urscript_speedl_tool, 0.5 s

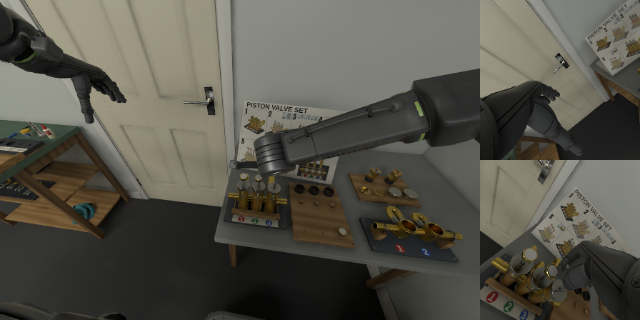R 68 384 332, 0 100 0, 18 0 98, 0, tips 10 46 96, 14 48 103, 6 38 52, -9 36 47, -18 35 43. L -303 175 361, 0 100 0, -15 0 -99, 81, tips 13 10 103, 18 -89 104, 3 -90 105, -11 -90 102, -24 -88 86. Base. Camera 561, 0 68 73, 100 0 0

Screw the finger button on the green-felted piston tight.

speedl(in_tool([-0.007, 0.005, 0.000, 0.00, -0.01, 0.01]), a=5) # right
rq_move(255) # right
set_thumb([-0.001, 0.001, -0.004]) # right
set_index([0.001, 0.003, 0.002]) # right
set_middle([0.000, 0.000, 0.000]) # right
set_ring([0.000, 0.000, 0.000]) # right
set_little([0.000, 0.000, 0.000]) # right
speedl(in_tool([-0.001, 0.000, 0.001, 0.00, 0.00, 0.00]), a=5) # left
rq_move(0) # left
set_thumb([0.000, 0.000, 0.000]) # left
set_index([0.000, 0.000, 0.000]) # left
set_middle([0.000, 0.000, 0.000]) # left
set_ring([0.000, 0.000, 0.000]) # left
set_little([0.000, 0.000, 0.000]) # left
set_base([0.000, 0.000, 0.000])
